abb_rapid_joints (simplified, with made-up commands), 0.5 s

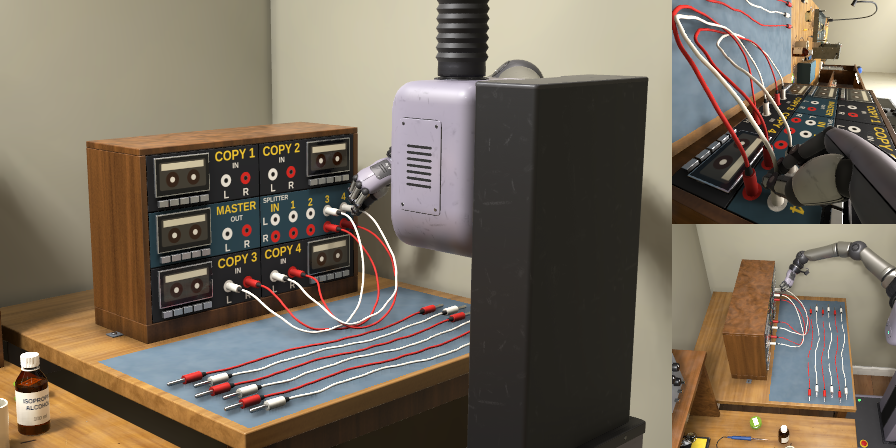R joints 110 54 32 56 7 -54 -151, 604 -364 979, 65 1 -76, -1 100 1, 0, tips 17 36 104, 16 44 105, 5 38 52, -9 36 47. Torso joints 820. Base. Camera -802 1023 1334, 71 -68 -19, -69 -73 0
MoveAbsJ [110.0,54.4,32.0,55.9,7.0,-53.8,-151.0], v10, fine, tool0;
g_MoveTo 0.0;
Set_thumb [17.1,35.6,104.4];
Set_index [16.3,44.3,105.0];
Set_middle [5.0,38.2,52.4];
Set_ring [-8.5,35.9,46.9];
Set_torso [820.1];
Set_base [0.0,0.0,0.0];

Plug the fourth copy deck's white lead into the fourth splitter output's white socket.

MoveAbsJ [111.4,55.9,31.6,58.2,6.5,-52.5,-151.5], v20, fine, tool0;
g_MoveTo 2.8;
Set_thumb [13.1,26.4,104.4];
Set_index [14.5,52.1,105.2];
Set_middle [5.0,37.1,60.2];
Set_ring [-8.5,35.7,53.3];
Set_base [0.1,0.0,0.0];
